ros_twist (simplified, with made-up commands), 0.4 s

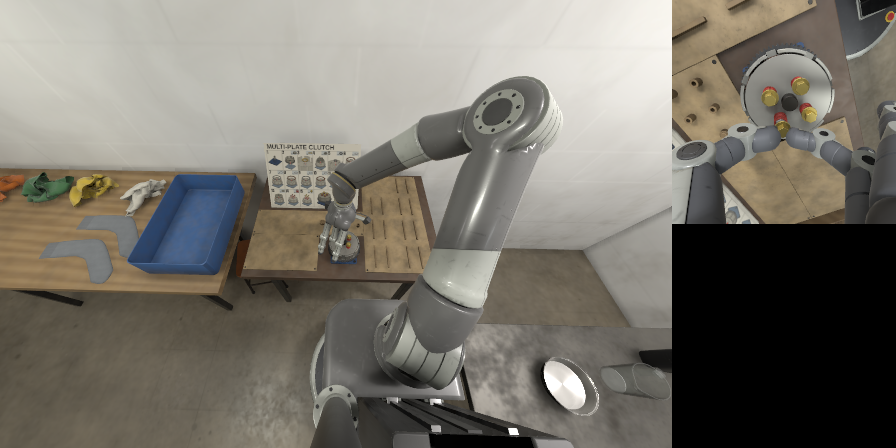R 456 154 120, -6 3 -100, -90 43 7, 5, tips 0 -16 158, 30 106 171, 0 12 160, -30 100 174. Camera 10 159 875, 55 1 -84, 3 -100 0

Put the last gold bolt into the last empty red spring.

twist: {linear: {x: 0.001, y: 0.000, z: -0.017}, angular: {x: 0.00, y: 0.00, z: 0.00}}
gripper: {position: 0.000}
thumb: {thumb_x: 0.000, thumb_y: 0.000, thumb_z: 0.000}
index: {index_x: 0.000, index_y: 0.000, index_z: 0.000}
middle: {middle_x: 0.000, middle_y: 0.000, middle_z: 0.000}
ring: {ring_x: 0.000, ring_y: 0.000, ring_z: 0.000}
